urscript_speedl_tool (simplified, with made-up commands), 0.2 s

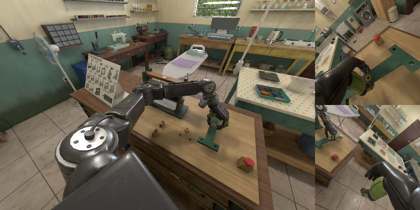R 463 184 -105, 0 100 0, 54 0 84, 34, tips 15 22 125, 21 72 125, 4 71 125, -12 72 121, -27 74 109. L 303 460 348, -1 100 -1, -83 0 55, 30, tips 15 -24 124, 23 -69 125, 6 -69 125, -10 -42 56, -22 -42 51. Base. Head 48 42. Camera 527, 0 67 74, 100 0 0

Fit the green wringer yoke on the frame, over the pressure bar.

right: speedl(in_tool([0.000, 0.000, 0.000, 0.00, 0.00, 0.00]), a=5)
right: rq_move(165)
right: set_thumb([0.000, 0.000, 0.000])
right: set_index([0.000, 0.000, 0.000])
right: set_middle([0.000, 0.000, 0.000])
right: set_ring([0.000, 0.000, 0.000])
right: set_little([0.000, 0.000, 0.000])
left: speedl(in_tool([-0.063, 0.090, -0.164, 0.01, 0.00, -0.29]), a=5)
left: rq_move(216)
left: set_thumb([0.000, 0.000, 0.000])
left: set_index([0.000, 0.000, 0.000])
left: set_middle([0.000, 0.000, 0.000])
left: set_ring([0.000, 0.000, 0.000])
left: set_little([0.000, 0.000, 0.000])
set_base([0.000, 0.000, 0.00])
set_head([0.00, 0.00])
